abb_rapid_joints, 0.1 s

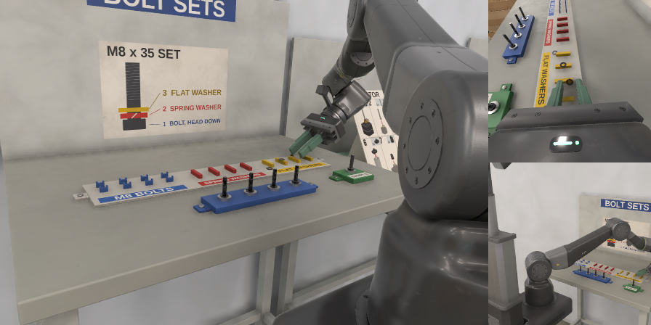R joints 38 76 29 43 109 54, 608 -299 888, -1 82 -57, 100 1 0, 25. Torso joints 476. Base. Camera -58 319 1116, 79 -54 -29, -55 -84 6
MoveAbsJ [37.5,76.4,29.3,43.2,109.2,53.6], vmax, fine, tool0;
g_MoveTo 24.9;
Set_torso [475.7];
Set_base [0.0,0.0,0.0];

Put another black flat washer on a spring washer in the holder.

MoveAbsJ [37.0,76.1,30.9,43.2,107.9,53.0], vmax, fine, tool0;
Set_base [0.1,0.0,0.0];
